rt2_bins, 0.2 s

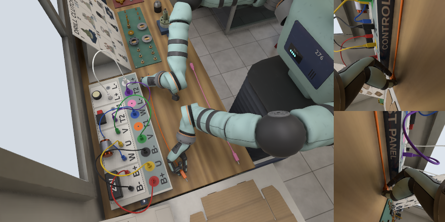R 583 -240 11, -12 -70 -70, 98 -18 1, 0, tips 12 31 104, 13 51 106, 6 36 61. L 578 169 11, -12 70 -71, -98 -18 -1, 1, tips 12 -30 105, 13 -51 106, 5 -37 62. Base. Camera 649 290 746, -11 -44 -89, -95 30 -3

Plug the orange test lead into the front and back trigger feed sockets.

0 128 128 128 128 128 128 253 128 130 127 128 126 127 128 128 127 128 128 128 128 128 128 254 129 122 126 129 134 126 128 128 127 128 128 128
